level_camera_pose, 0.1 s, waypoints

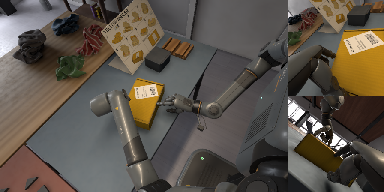R 39 752 421, -66 70 26, -65 -71 26, 27, tips 21 25 124, 28 93 127, 6 44 75, -13 40 67. L -158 719 410, 31 95 -5, 29 -14 -95, 70, tips 17 13 121, 29 -105 124, 6 -43 75, -13 -41 67. Base. Camera 794, -8 83 55, 100 10 0
R510688355434570526435429526027t500500500i500500500m500500500r500500500 L460680353531595495529486405070t500500500i500500500m500500500r500500500 B500500500

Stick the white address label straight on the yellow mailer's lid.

R509688356434571526434429526031i501509498 L461681352531595495527486405056t499495501i500496498r500500501
